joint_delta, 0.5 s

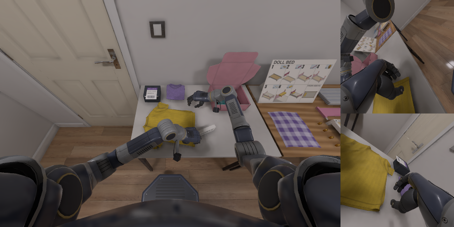R joints 30 40 -36 57 72 -71 -80, 589 -153 864, 17 21 -96, 33 91 26, 28, tips 15 25 124, 23 68 125, 6 68 125, -10 40 66, -22 39 59. L joints 22 24 -81 100 33 -63 -25, 332 -112 865, 14 -4 -99, -9 99 -5, 28, tips 15 -26 124, 21 -68 125, 4 -68 125, -13 -69 122, -28 -71 109. Torso joints 637. Base. Head 0 56. Camera 105 -1 1486, 56 0 -83, 0 -100 0

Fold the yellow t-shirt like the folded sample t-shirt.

R526491489570447483602503t500498500i500501500m500502500r500500500l501500500 L654438442598461413498504t500502500i500498500m500498500r500497500l500498500 B500500500
